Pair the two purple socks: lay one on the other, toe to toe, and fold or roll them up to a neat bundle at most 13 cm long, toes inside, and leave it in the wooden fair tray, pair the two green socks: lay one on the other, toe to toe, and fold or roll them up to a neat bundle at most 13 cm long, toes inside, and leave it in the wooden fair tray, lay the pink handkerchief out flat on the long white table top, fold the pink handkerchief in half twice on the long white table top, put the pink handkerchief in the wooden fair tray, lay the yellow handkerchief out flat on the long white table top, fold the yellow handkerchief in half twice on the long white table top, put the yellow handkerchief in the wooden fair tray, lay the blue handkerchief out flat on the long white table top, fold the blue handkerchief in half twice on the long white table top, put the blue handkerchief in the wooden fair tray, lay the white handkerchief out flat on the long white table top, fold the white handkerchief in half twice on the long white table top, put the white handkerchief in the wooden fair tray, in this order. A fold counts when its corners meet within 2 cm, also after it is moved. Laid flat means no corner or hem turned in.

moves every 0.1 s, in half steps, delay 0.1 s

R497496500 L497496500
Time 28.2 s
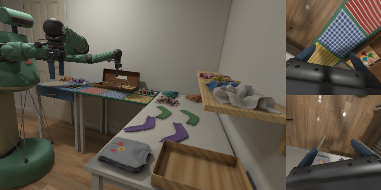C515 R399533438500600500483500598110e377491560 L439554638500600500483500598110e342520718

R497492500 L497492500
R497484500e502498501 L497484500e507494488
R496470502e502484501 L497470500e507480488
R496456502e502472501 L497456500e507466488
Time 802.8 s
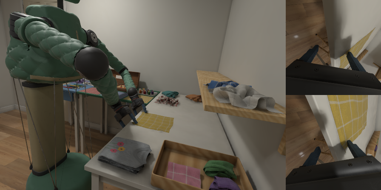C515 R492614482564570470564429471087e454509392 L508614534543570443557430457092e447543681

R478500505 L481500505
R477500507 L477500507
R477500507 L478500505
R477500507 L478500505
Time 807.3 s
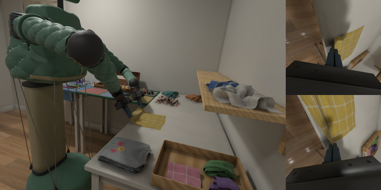C515 R490596482554580474573440467002e451496384 L506598533534579449567441454002e449541681

R527466489510498523500 L526468490511498522500
R530468488510498523500 L528470491511496522500
R529472490510500523500e494464488 L528474491511496522500
R530476491510500523500e498468493 L526476490512496523500
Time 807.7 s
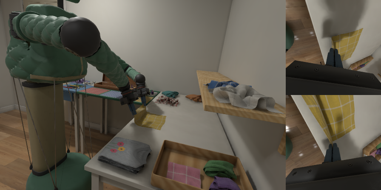C515 R496590480540589480582455465002e449488380 L512592531522587456576456451002e458539675

R530480491508498525500 L526480493511496524500
R530482491508498525500 L526484493511496524500
R530482491510500526500 L529484490511496524500
R532486490510500526500 L529486490511496524500
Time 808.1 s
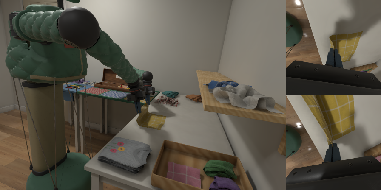C515 R504586478521597487589475463002e448481378 L519588529505593464584477451002e468540665

R529490490510498523500 L526488490510496523500
R516492493506498515500 L515492494506496515500
hold
R496496499 L497496500502500501500
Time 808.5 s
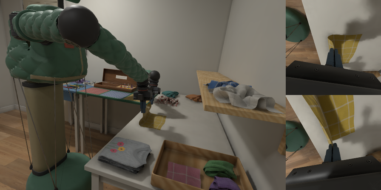C515 R508585476510599492592488463002e448480378 L523587528495595468587489452002e473540660

hold
hold
hold
hold
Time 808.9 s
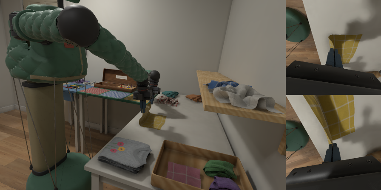C515 R508585476510599491592487463002e448480378 L523587528495595469587489452002e473540660

hold
hold
R517504495506500512500 L515502494504496511500
R537514489510500523500 L533508491507494523500
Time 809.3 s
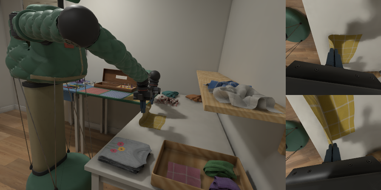C515 R509585476507599492592490463002e448481379 L524587528493595470588492452002e474541658

R548520485512500530500 L541512487507492529500
R544522487510500529500 L537516489509492528500
R534520489511500527500 L532514490509492528500
R528518491511498527500e524540537 L525514492509494528500
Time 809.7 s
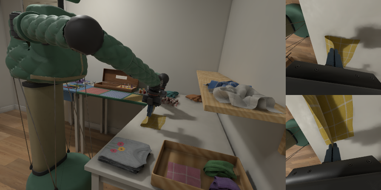C515 R518590474489599499592510462002e450486382 L532591526476594474590510457002e479543650

R523520493508498525500 L522514492507494523500
R523522493505498519500 L522518492508496519500
R519528492505498517500 L519524492506496518500
R519528492506498518500 L518526494506496518500
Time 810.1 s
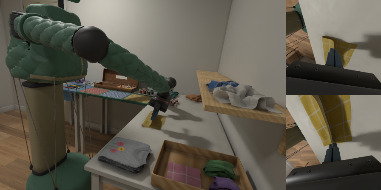C515 R524595472472596505589528465002e454492387 L537595524462590477588528461002e483545641

R515528494506498518500 L516528493507496516500
R511528496505498517500 L512528494506496515500
R504516495 L505516497504498511500
R498504499 L500504500
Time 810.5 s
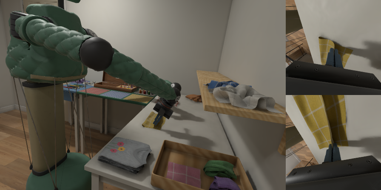C515 R527602471460591508585541467002e457500394 L541602523451585480584541465002e486547632

R497496500500500500500
R496496499
hold
hold
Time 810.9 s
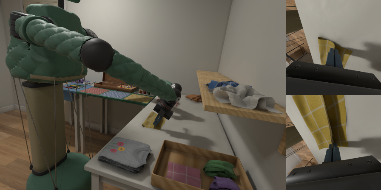C515 R527602471460591508585541467002e457500394 L541602523451585480584541465002e487547632

hold
hold
R496490499 L498482499
R494484501 L500468497
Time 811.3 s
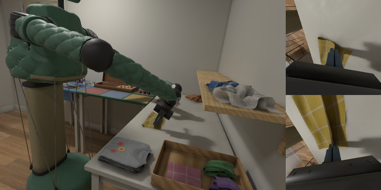C515 R527602471460591508585541467002e457500394 L541602523451585480584541465002e487547632

R494484501 L503466497
R496488499502498501500 L503476497
L504488498
R498498499 L504498498
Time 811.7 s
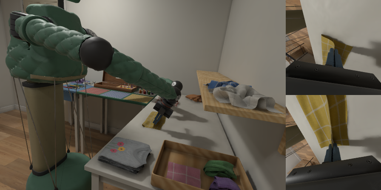C515 R527599471459591508585541468002e457499394 L541596523451585480584541465002e488546632

R497502500 L505504497
R498502499 L505508497
R498506499 L505516497
R500508497 L505522497
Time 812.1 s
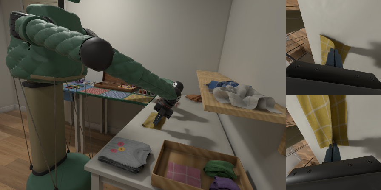C515 R527600471459591508585541468002e457500394 L543599522451585480584541465002e488546630

L503516497
R498500499
hold
hold
R501496496498500499510 L501496498500500500510
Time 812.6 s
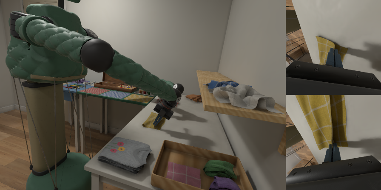C515 R527602471459591508585541468002e457501395 L544601522451585480584541465002e488547629

R507496495498500499520 L505496497500500500520
R509494495 L508494496
R509494495500500500519 L511494496500500500503
R512494494 L512494494
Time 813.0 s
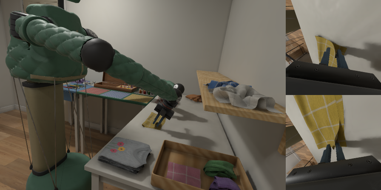C515 R529601470459591507586541468025e458500395 L546601521451585480584541465025e489546628

R515494494500500500503 L516494493
R516492493 L519492492
R516490493501500498503 L519488492501500498505
R514488496 L515488494
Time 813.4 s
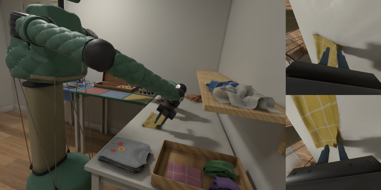C515 R532600469459591507585541468031e459500397 L550600520451585480584541465030e491545625

R511488496500500497507 L511486496500500497500
R504484498499500492500 L506484499496502492500
R500480500498500486508 L503480505494506485505
R495474503498500480500 L500474510494508482500
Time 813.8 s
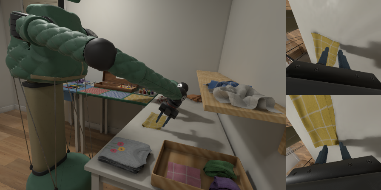C515 R535598469463593507587537468045e458498395 L552598520454586479585537463035e492544626

R491468505498500480507 L497466513494508482503
R487460507498498480500e492470481 L496460517494508482500
R484456510498498480508 L495458522495508481500
R480452512498500480500 L491454527494508482500
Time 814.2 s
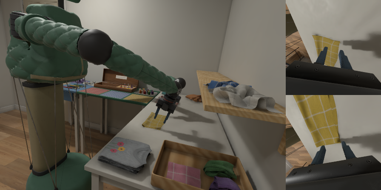C515 R533593470475597506591526468053e456492390 L552592523463590478587525457038e490542632

R479452514498500483500 L489452527495506483500
R484466507499500489500 L491468518496504489500
R490488502 L495488503498502496503
hold
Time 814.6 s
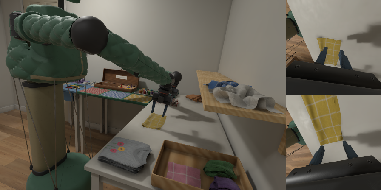C515 R530584472487599504594513468061e453485385 L551584528473593476587513453038e488538641

hold
hold
hold
hold
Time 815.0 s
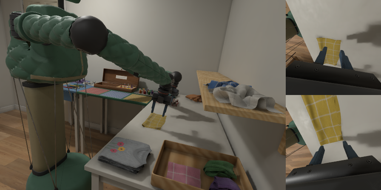C515 R530584472487599504594514468061e453485385 L551584527473593476587513453041e488538641

hold
hold
R500498510501486498505 L498492512497502497500
R501498521501474496510 L500488523495506493500
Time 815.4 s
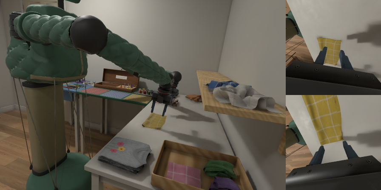C515 R530584472487599504594514468061e453485385 L551584528473593476587513453041e488538641

R500498528501470496500 L499486530493506492500
R499498527501470496505 L496484530492506491500
R501498524501470496500 L496486530492506491500
R500500523499470494505 L493488528493508492500
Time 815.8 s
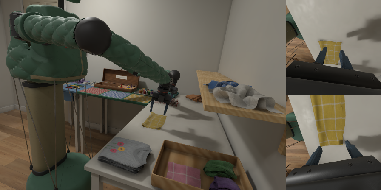C515 R530584478489599502599511490076e456485389 L551582534477593472585505448041e484536650

R501502521501468496500 L491490527493508492500
R501502521501468496505 L491490527493506492503
R502500520501470496500 L491490527493506492500
R501500521501470496505 L489490527493508492500
